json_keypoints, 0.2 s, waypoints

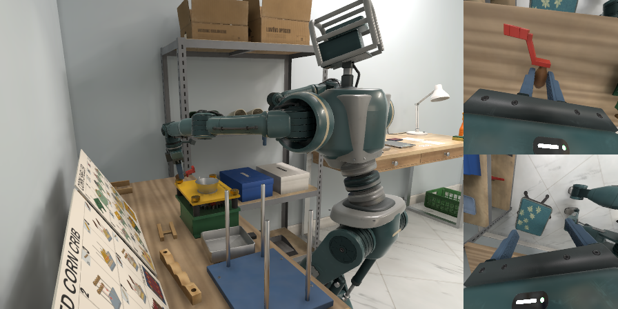R 433 -105 191, 0 -1 -100, -97 -26 0, 94. L 615 303 82, -3 -16 -99, -91 40 -4, 23. Base. Camera -488 947 455, 74 -63 -22, -65 -76 -2
{"right": {"points": [432.1, -104.7, 311.1, 487.7, -90.5, 191.2, 377.3, -120.2, 191.0]}, "left": {"points": [618.7, 322.6, 200.8, 594.9, 312.2, 81.7, 634.7, 294.6, 83.2]}, "base": [0.0, 0.0, 0.000]}

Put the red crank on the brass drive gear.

{"right": {"points": [432.1, -104.8, 311.0, 487.8, -90.7, 191.2, 377.3, -120.3, 190.9]}, "left": {"points": [615.8, 331.5, 212.0, 600.2, 306.7, 95.1, 619.6, 301.5, 95.4]}, "base": [-0.1, 0.0, 0.000]}
